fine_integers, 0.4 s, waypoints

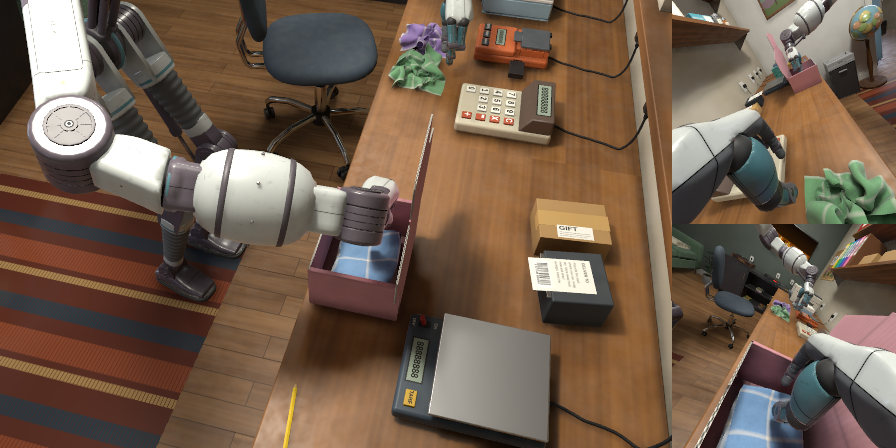R 735 -264 831, -4 18 -98, -1 98 18, 16, tips 21 33 153, 23 83 155, 9 54 93. L 689 333 861, 1 -16 -99, -46 88 -15, 27, tips 21 -25 153, 22 -91 155, 9 -54 93. Base. Camera 1004 -1024 1743, -28 60 -75, 91 42 0
73493,-26375,83053,207,-30846,-2832,1587,2123,3261,15302,2290,8338,15450,882,5438,9265,68948,33290,86105,7310,-30108,2475,2745,2129,-2486,15286,2203,-9137,15467,879,-5404,9275,0,0,0

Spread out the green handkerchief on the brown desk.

72414,-27079,90289,-1512,-31280,-1638,2631,2123,2561,15302,2190,9038,15450,880,5435,9273,68944,33295,86112,7310,-30109,2475,2760,2147,-2537,15289,2187,-9071,15461,876,-5402,9251,-2,-8,0
